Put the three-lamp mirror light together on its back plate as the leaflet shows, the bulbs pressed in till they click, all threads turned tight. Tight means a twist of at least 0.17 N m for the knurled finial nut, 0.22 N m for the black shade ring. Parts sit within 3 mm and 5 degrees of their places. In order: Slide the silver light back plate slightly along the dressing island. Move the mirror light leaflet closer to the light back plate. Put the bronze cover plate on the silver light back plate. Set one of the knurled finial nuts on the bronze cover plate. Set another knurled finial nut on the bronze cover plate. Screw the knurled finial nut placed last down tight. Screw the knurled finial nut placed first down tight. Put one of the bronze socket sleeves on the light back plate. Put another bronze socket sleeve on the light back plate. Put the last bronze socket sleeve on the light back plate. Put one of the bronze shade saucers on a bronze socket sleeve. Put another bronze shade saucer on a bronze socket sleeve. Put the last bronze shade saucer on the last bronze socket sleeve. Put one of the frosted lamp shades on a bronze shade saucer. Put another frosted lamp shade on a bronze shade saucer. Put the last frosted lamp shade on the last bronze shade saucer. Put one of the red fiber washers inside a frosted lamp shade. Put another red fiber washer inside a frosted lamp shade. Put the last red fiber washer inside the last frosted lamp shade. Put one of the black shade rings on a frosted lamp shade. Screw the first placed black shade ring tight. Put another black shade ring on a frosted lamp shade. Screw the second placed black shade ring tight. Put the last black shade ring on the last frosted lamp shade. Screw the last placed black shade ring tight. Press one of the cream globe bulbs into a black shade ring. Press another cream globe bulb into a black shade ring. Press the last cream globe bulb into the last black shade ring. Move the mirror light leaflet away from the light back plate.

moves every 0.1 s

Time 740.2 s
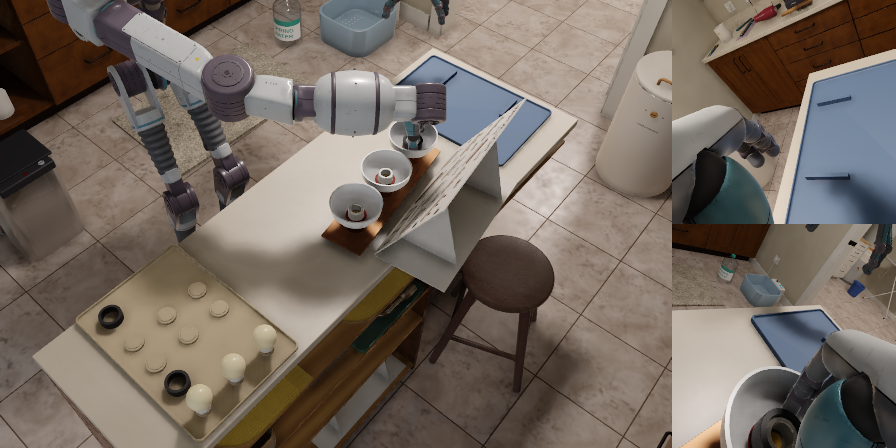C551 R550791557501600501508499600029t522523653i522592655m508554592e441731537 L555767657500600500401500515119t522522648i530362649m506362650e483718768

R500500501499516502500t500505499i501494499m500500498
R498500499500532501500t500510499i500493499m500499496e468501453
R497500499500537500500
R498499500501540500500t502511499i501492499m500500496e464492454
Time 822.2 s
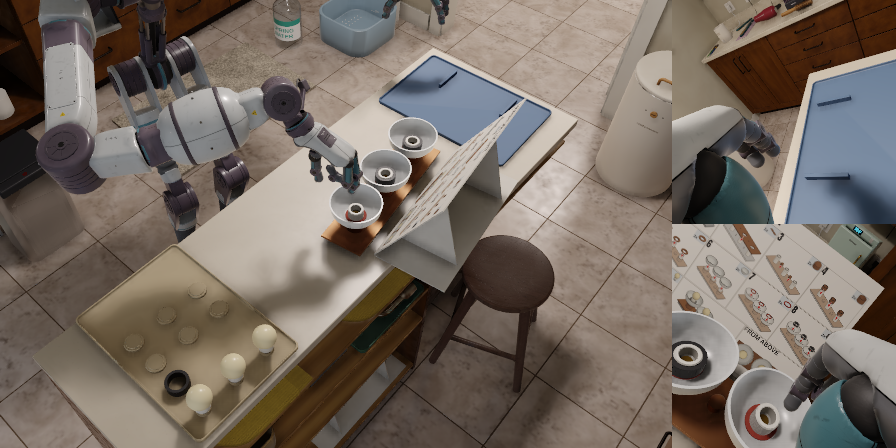C551 R496774502500600500591500458040t522516654i522600655m509554593e364737485 L555767657500600500401500515119t522522648i530362649m506362650e483718768

R464508455501490500500e452500492
R465508455501491500500e455499495
R466506455500492500500e458498497
R467507455500492500500e461498498
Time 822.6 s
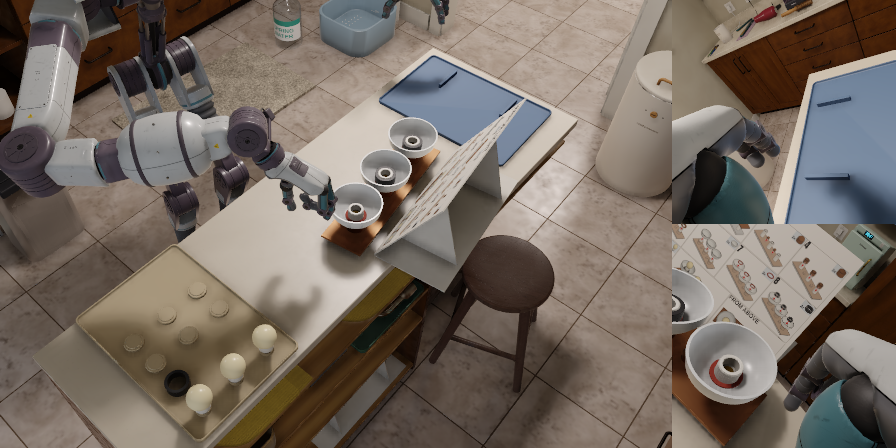C551 R484777485500600499595500468040t522516654i522600655m509554593e345736482 L555766657500600500401500515119t522522648i530362649m506362650e483718768

R467508456501492500500e464499499
R467506454501492500500e468498501
R467506454500492500500e471498502
R467507454500492500500e474499502
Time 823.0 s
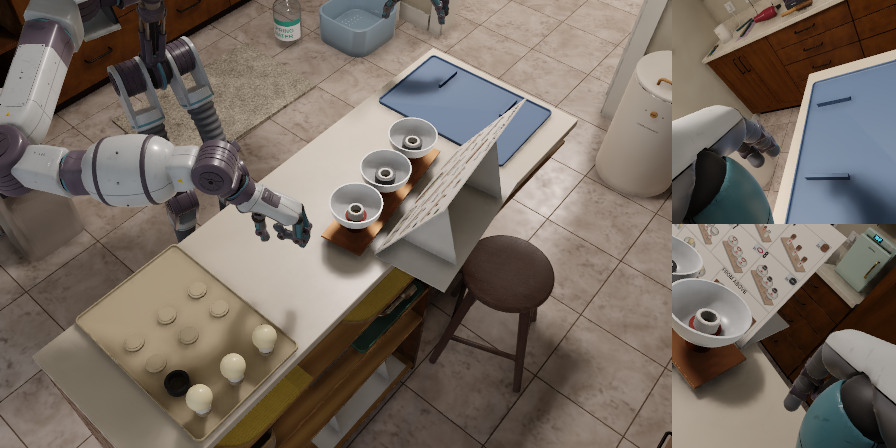C551 R468780464500600500598500482040t522516654i522600655m509554593e331736483 L555767657500600500401500515119t522522648i530362649m506362650e483718768

R467509455500492500500e477501502
R467507455500492500500e481501502
R467506455500492500500e485500502
R467506454500492500500e489500502
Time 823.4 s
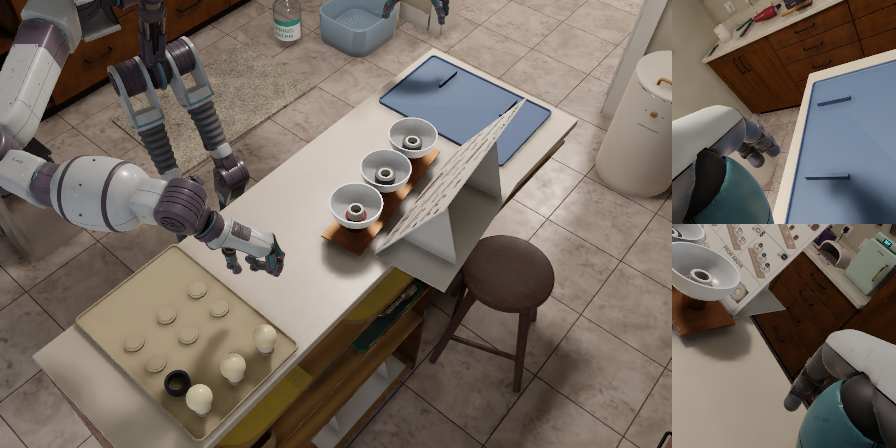C551 R454783446500600500600500493040t522516654i522600655m509554593e322736484 L555767657500600500401500515119t522522648i530362649m506362650e483718768

R467508455500492500500
R467508455500493501500
R467508454500493501500
R468506454500492500500
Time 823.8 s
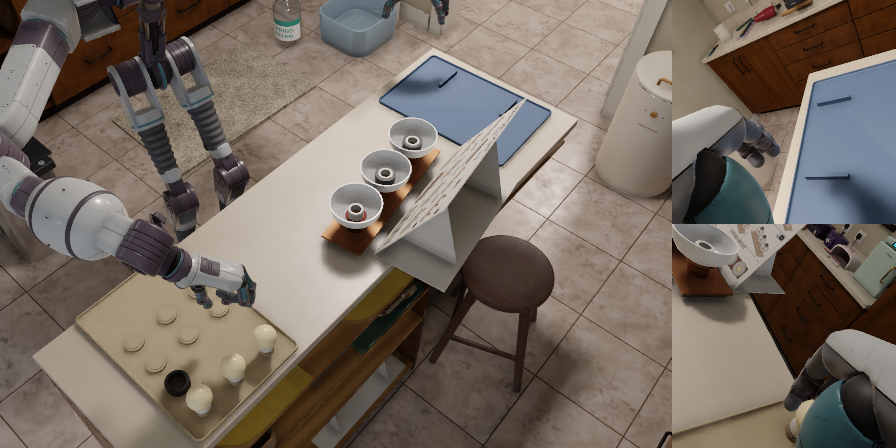C551 R442786430500600500600500503040t522516654i522600655m509554593e321737484 L555767657500600500401500515119t522522648i530362649m506362650e483718768

R467507455500492500500e508498498
R467507455499492501500e512496497
R467506454499492501500e518496497
R469507456499492501500e525496496
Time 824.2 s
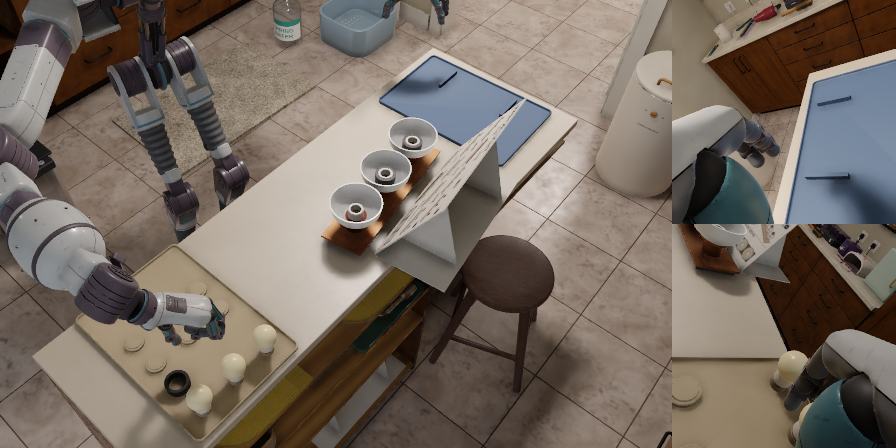C551 R426789409501600500599499516040t522516654i522600655m509554593e325737484 L555767657500600500401500515119t522522648i530362649m506362650e483718768

R471506459499493501500e529494496
R476505466500494501500e531492497
R483504476500496501500
R490502485499498501500
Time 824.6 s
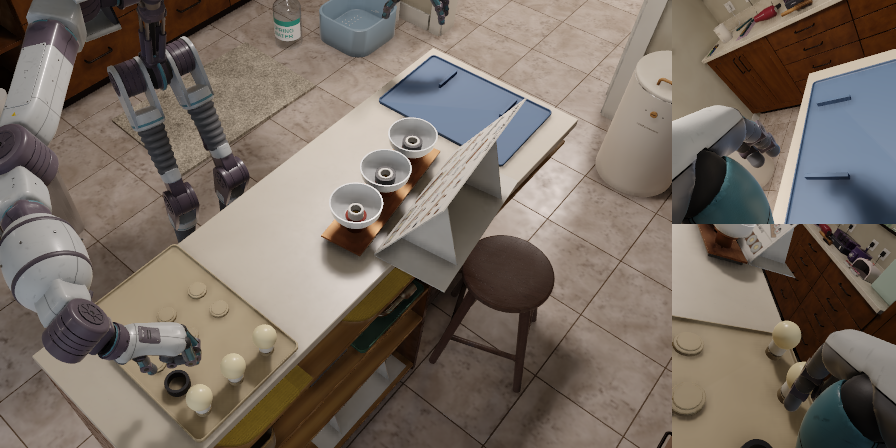C551 R417791396501600501597498524041t522516654i522600655m509554593e337734482 L555767657500600500401500515119t522522648i530362649m506362650e483718768

hold
R499499498
hold
hold
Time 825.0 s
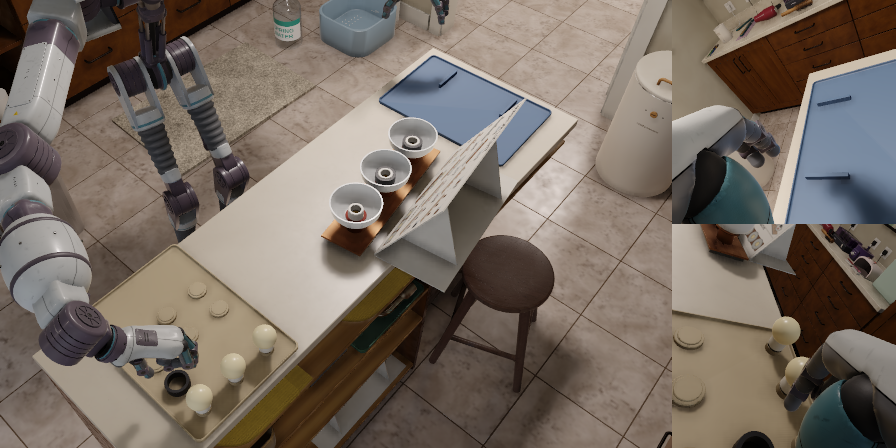C551 R416791395501600500597499524041t522516654i522600655m509554593e339734482 L555767657500600500401500515119t522522648i530362649m506362650e483718768

R500512501
R500524502
R500531502
R500527501
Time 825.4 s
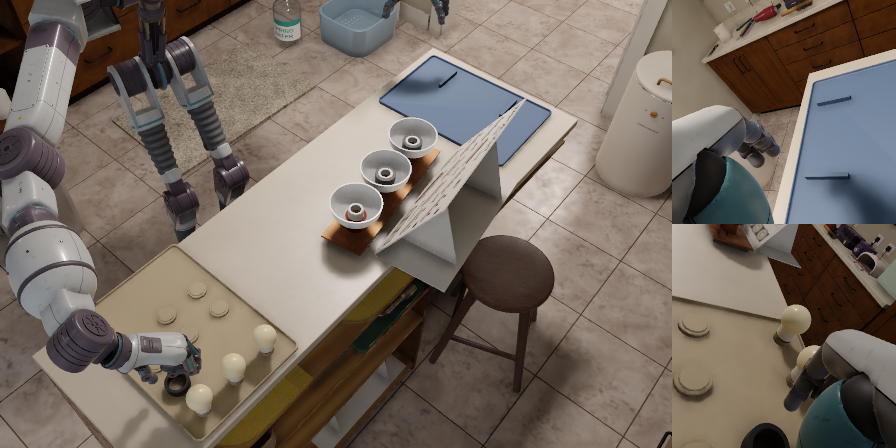C551 R416800396500600500597500524041t522516654i522600655m509554593e340737483 L555767657500600500401500515119t522522648i530362649m506362650e483718768

R500524500
R500521500
R500513501
hold
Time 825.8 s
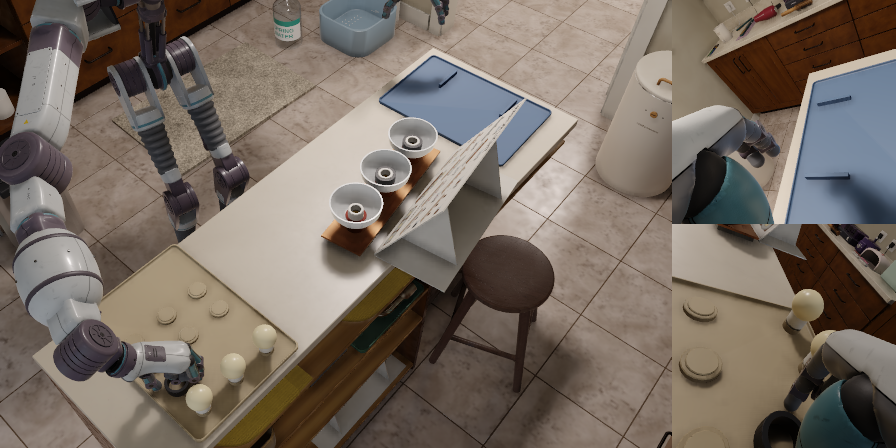C551 R416807396500600500597500524041t522516654i522600655m509554593e342741483 L555767657500600500401500515119t522522648i530362649m506362650e483718768

hold
hold
Rt500502500i500498500
Rt500506500i500495500
Rt500509500i500492500
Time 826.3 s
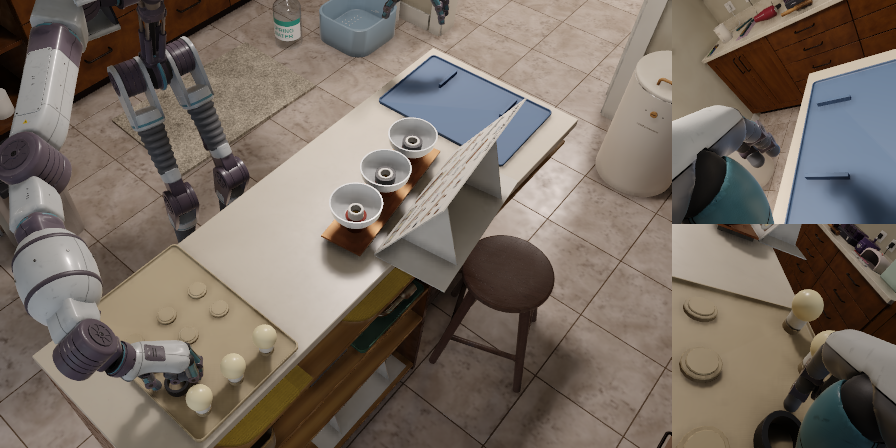C551 R416807396500600500597500524037t522518654i522598655m509554593e341741483 L555767657500600500401500515119t522522648i530362649m506362650e483718768

Rt499511500i500490500
Rt500501500i500498500
Rt500503499i500496499m500500498
Rt501507498i501492498m500499496
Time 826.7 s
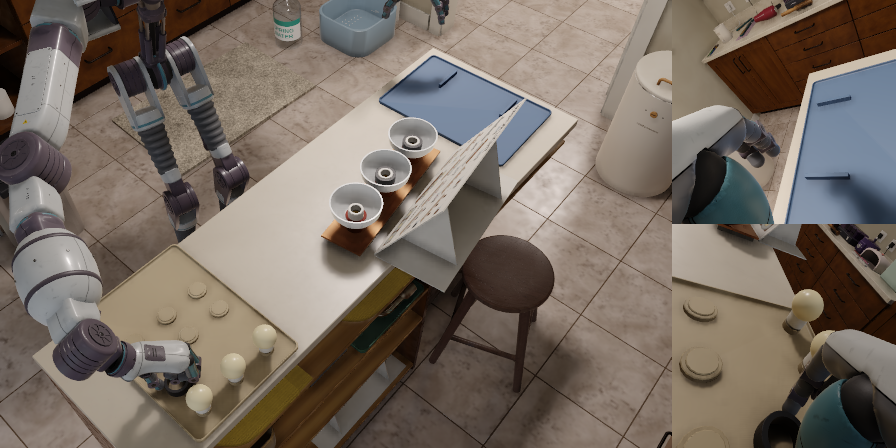C551 R416807396500600500597500524029t521524653i522592654m509554592e341741483 L555767657500600500401500515119t522522648i530362649m506362650e483718768

Rt501509498i501491499
Rt501510498i501491499m500500496
Rm500500496
Rm500500496
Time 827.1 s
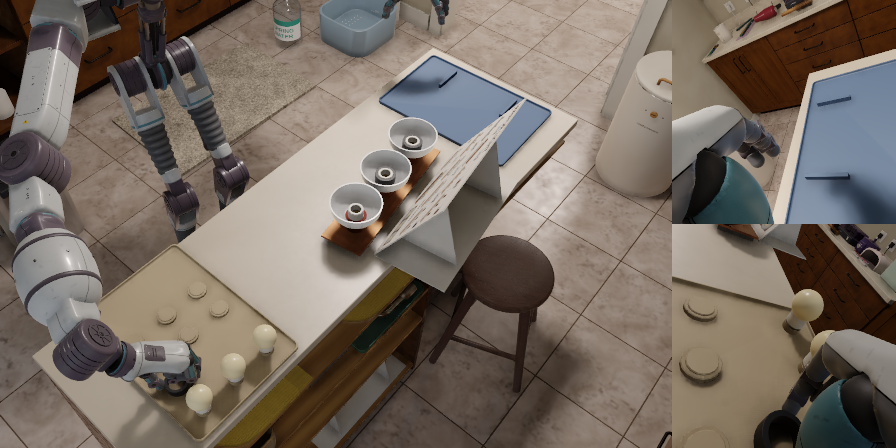C551 R416807396500600500597500524027t522525653i522592654m509554587e341741483 L555767657500600500401500515119t522522648i530362649m506362650e483718768

Rm500500496
hold
R501498500m500500496
R504489503500499500500
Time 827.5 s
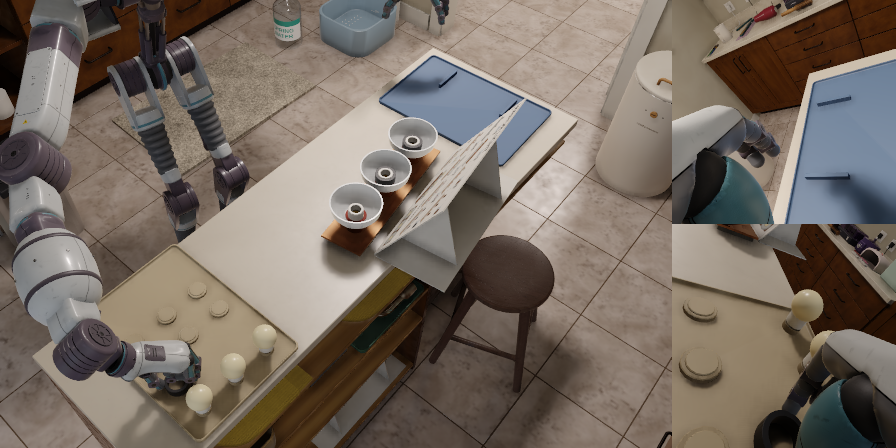C551 R416806396500600500597500524027t522525653i522592654m509554582e341741483 L555767657500600500401500515119t522522648i530362649m506362650e483718768

R508480509m500501497e489492497
R519478521500497500500e484493499
R529482533500495500500
R536487540501493500500m500501499
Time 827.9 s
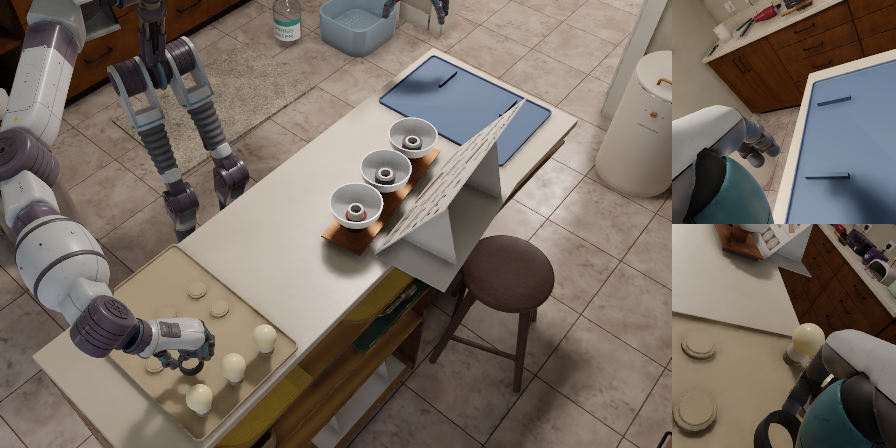C551 R425798406500600499596500529028t522525653i522592654m509555580e336739483 L555767657500600500401500515119t522522648i530362649m506362650e483718768

R537487541501494500500
R538487541501494500500e498500500
R537487541500494499500e501499499
R537487541501494499500e506500500
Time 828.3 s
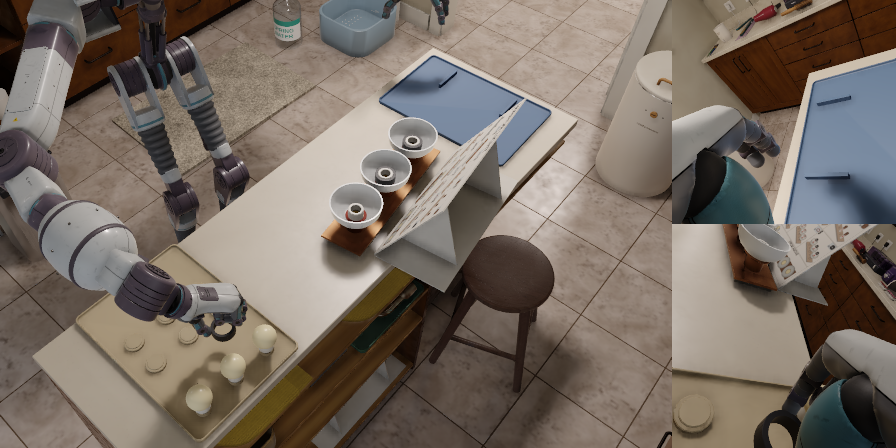C551 R441793423500600499593501537028t522525653i522592654m509556579e335739483 L555767657500600500401500515119t522522648i530362649m506362650e483718768

R537487541501494499500e510500500
R537489541501494500500e513500500
R537488541501494500500e515500500
R537487541501494500500e518500500
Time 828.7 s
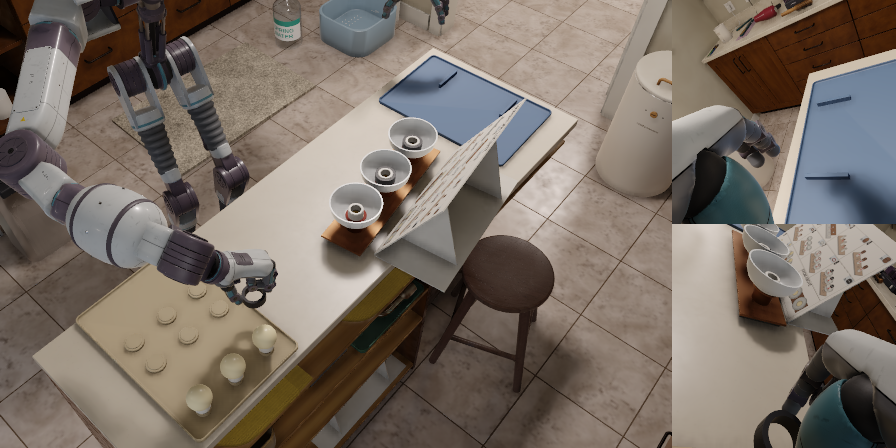C551 R456788439499600500589501545028t522525653i522592654m509556579e340739483 L555767657500600500401500515119t522522648i530362649m506362650e483718768

R537488541500494499500e520499499
R538487541500494499500e522498500
R537487540501494500500e524498501
R537487541501494500500e527498502
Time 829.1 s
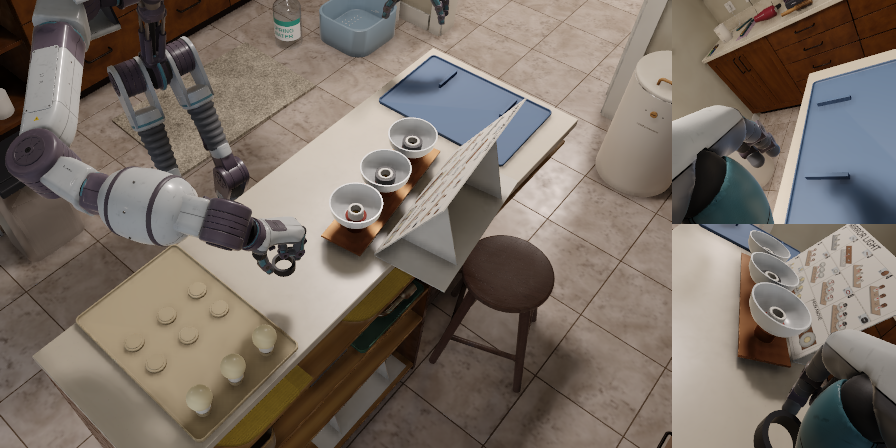C551 R472783456499600500585501553028t522525653i522592654m509556579e349738483 L555767657500600500401500515119t522522648i530362649m506362650e483718768

R537488541501494500500e526498503
R537487541500494499500e529497503
R537488541500494500500e531497504
R537487540500494500500e532496505
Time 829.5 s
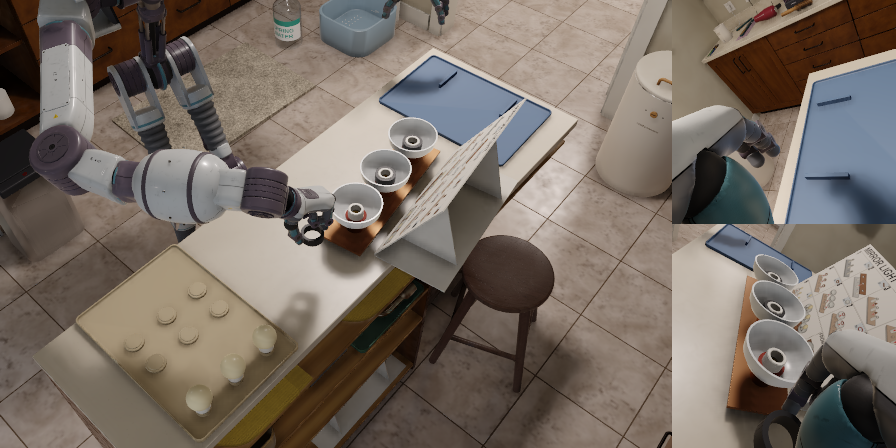C551 R487777473500600500580501560028t522525653i522592654m509556579e361737484 L555767657500600500401500515119t522522648i530362649m506362650e483718768

R537488541501494500500e534496506
R537490541501493499500e535496508
R537492541500493499500
R535500539500494499500
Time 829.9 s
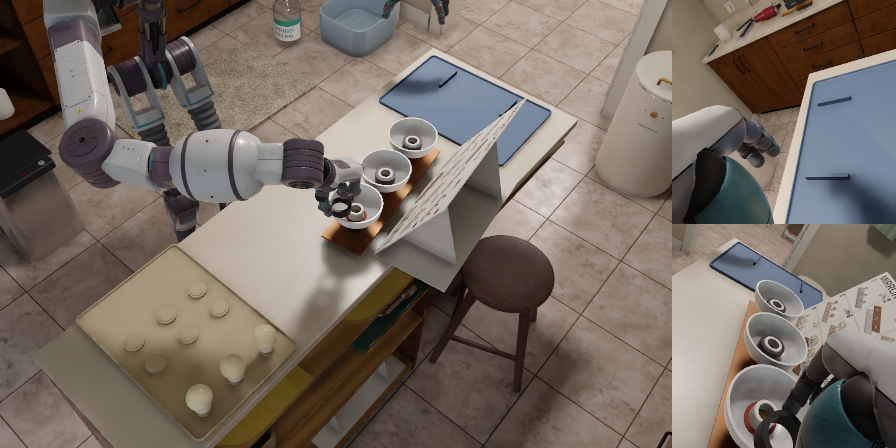C551 R503774490500600500574500567028t522525653i522592654m509556579e375735487 L555767657500600500401500515119t522522648i530362649m506362650e483718768

R532510536500495500500
R522517525500497500500
R512519513
R503514503
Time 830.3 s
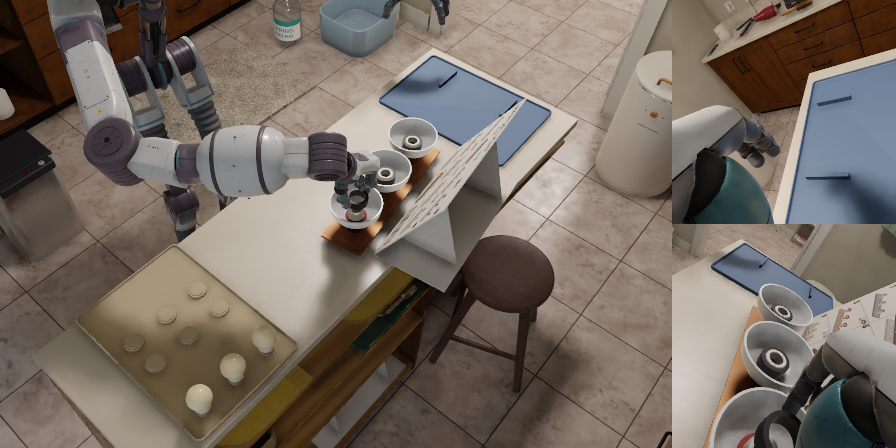C551 R511781499499600500572500570028t522525653i522592654m509556579e385739492 L555767657500600500401500515119t522522648i530362649m506362650e483718768

hold
hold
hold
hold
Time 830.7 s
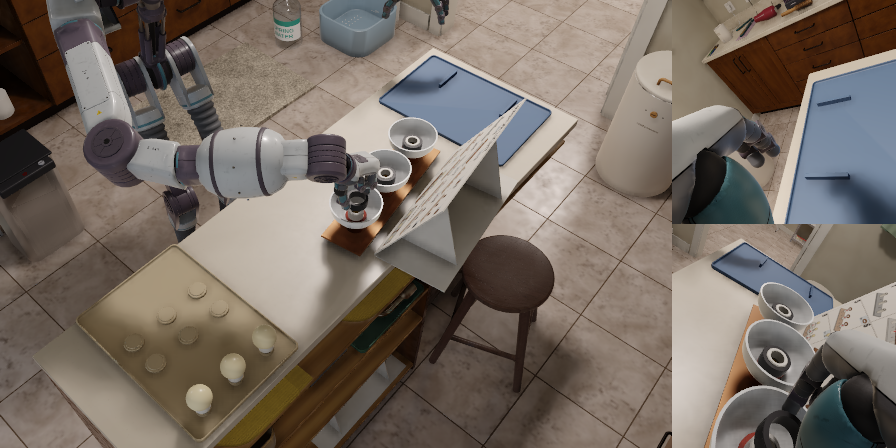C551 R511781499500600500572500570028t522525653i522592654m509556579e385740492 L555767657500600500401500515119t522522648i530362649m506362650e483718768

hold
R499507500e498500499
R498513500
R498514500
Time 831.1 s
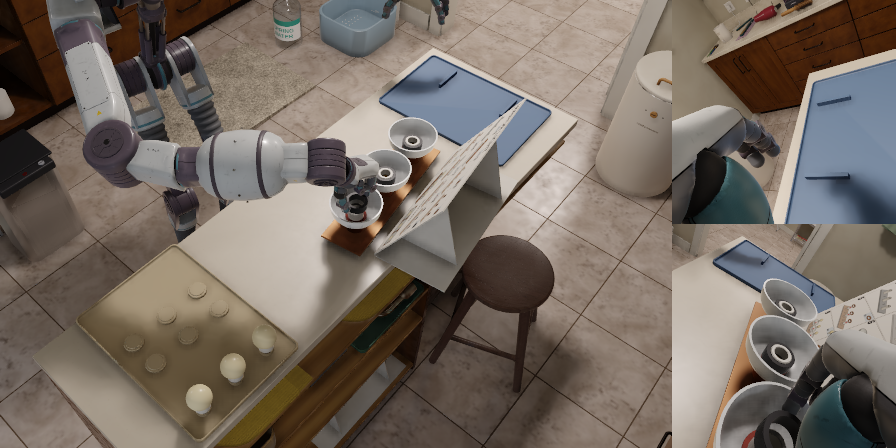C551 R511784499500600500572500570028t522525653i522592654m509556579e385740492 L555767657500600500401500515119t522522648i530362649m506362650e483718768

R499510500
R500508500
R500509500
R500510500
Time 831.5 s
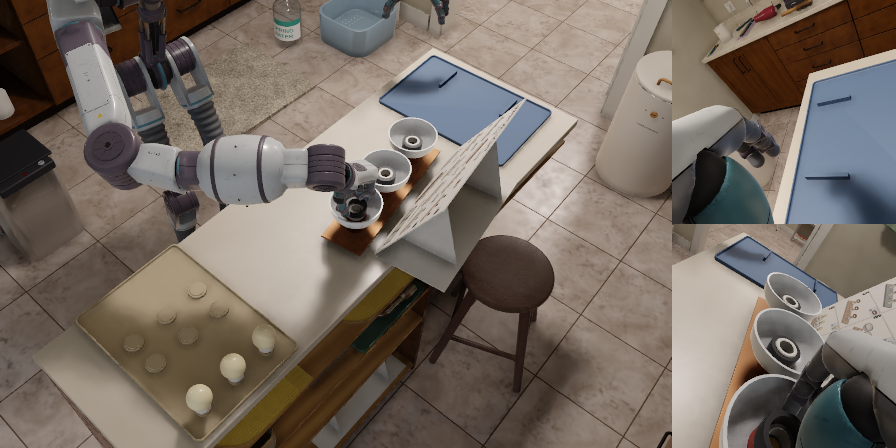C551 R510788499500600500572500570028t522525653i522592654m509556579e384742492 L555767657500600500401500515119t522522648i530362649m506362650e483718768

R500510500
R500507500t501508500
hold
hold
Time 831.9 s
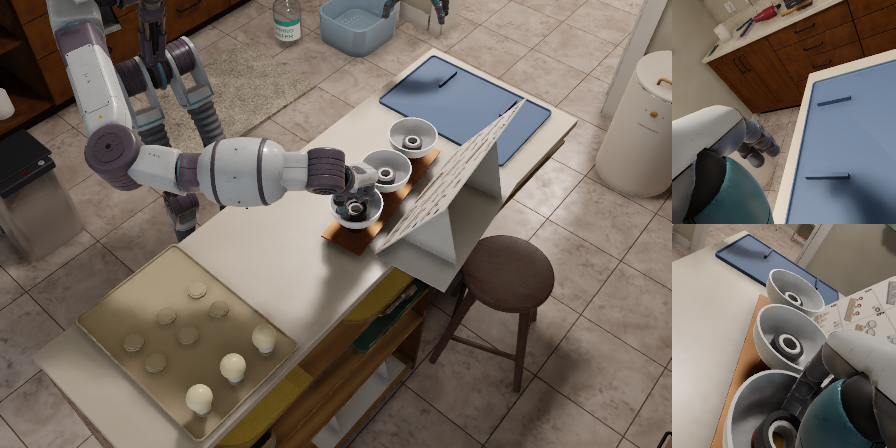C551 R510790499500600500572500570028t522525653i522591654m509556579e384744493 L555767657500600500401500515119t522522648i530362649m506362650e483718768

hold
R500502500500516500500
R500502500500532500500e472498489
R499502500500540500500
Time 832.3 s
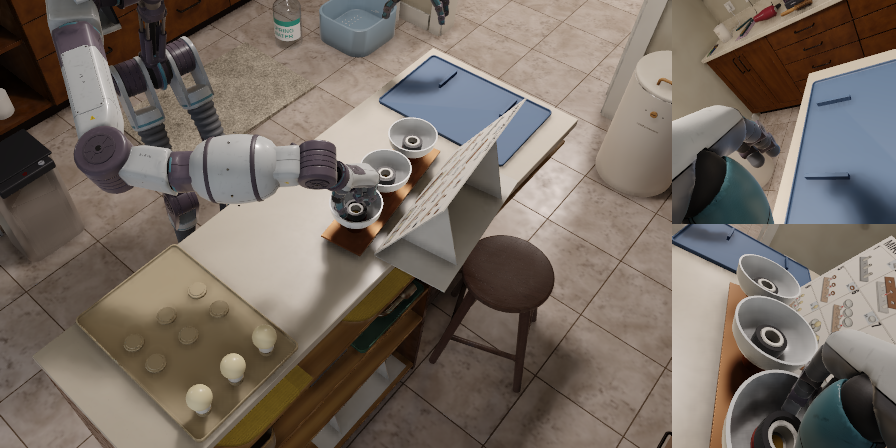C551 R511790499499600500588501547028t522525654i522591654m509556579e379743491 L555767657500600500401500515119t522522648i530362649m506362650e483718768

R499502500500540500500e475509495
R499503500500540500500e482522501
R500503500500540500500
R499502500499541500500
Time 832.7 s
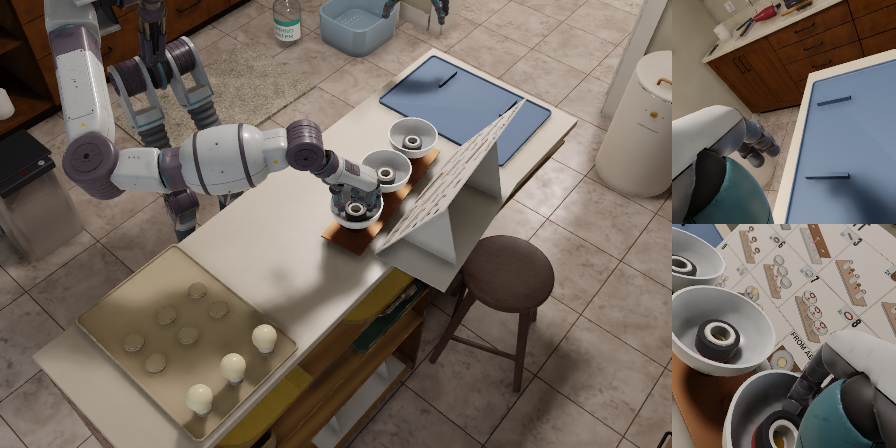C551 R511790499499600501600501499028t521526654i522592654m509556579e372748490 L555767657500600500401500515119t522522648i530362649m506362650e483718768

R499502500499542500500
R499503500499545500500
R499503500499548500500
R500503500498551501500e533509514
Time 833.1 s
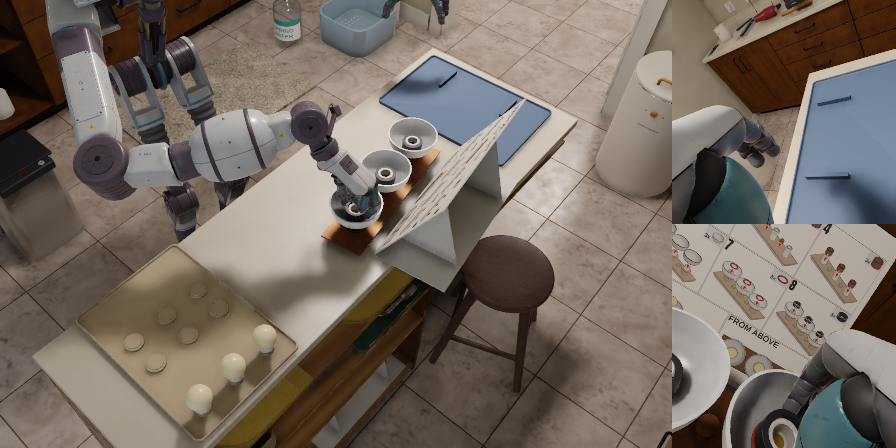C551 R511790499501600502575500434027t522526654i522593654m509556579e376752492 L555767657500600500401500515119t522522648i530362649m506362650e483718768

R500502500498554502500t501506499
R499502500498556502500t500503499i500495499e549506524
R499502500499556502500t499500500i500501500e552498526
R499502500499543502500t499500500e541489518
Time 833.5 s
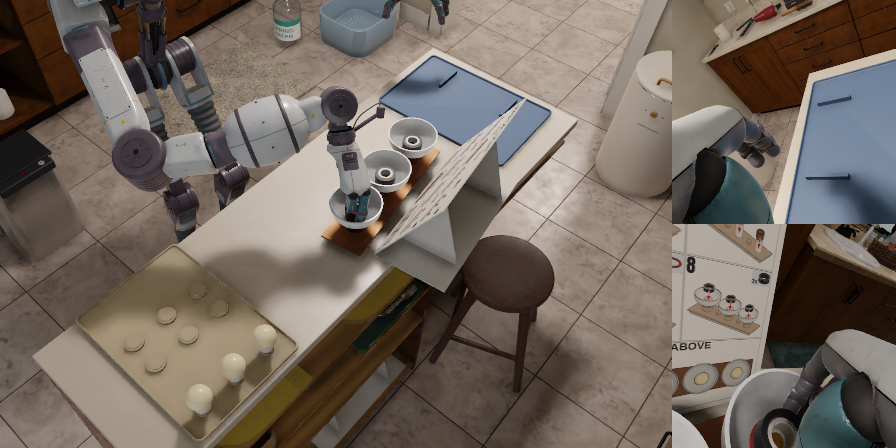C551 R511790499502600502508502400029t522525654i522593654m509556579e393754500 L555767657500600500401500515119t522522648i530362649m506362650e483718768

R499501500498522502500t500499500i500501500
Rt500499500i500501500
Rt500498500i500502500
Rt500497500i500503500
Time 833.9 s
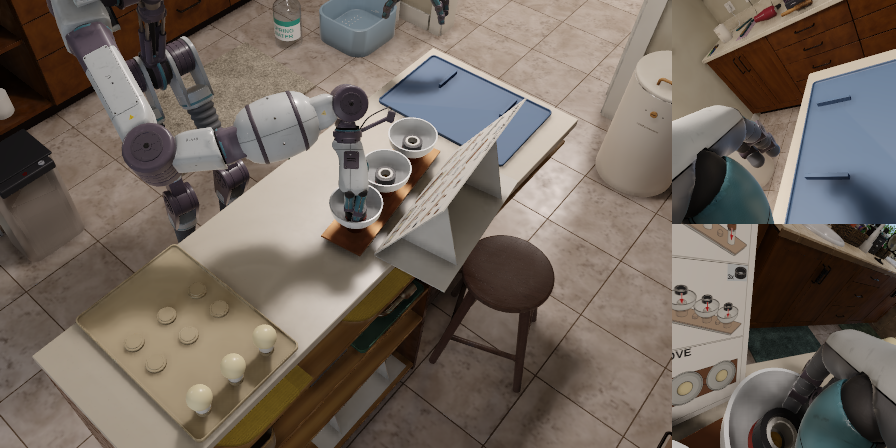C551 R510790499500600500497500400032t522523654i522595654m509556579e399752503 L555767657500600500401500515119t522522648i530362649m506362650e483718768

Rt500497500i500502500
R501500500500495500500t500497500i499500500m500499503
R501501500500475500500i500499500m500499507
R500501499501455500500m500500507e459491475
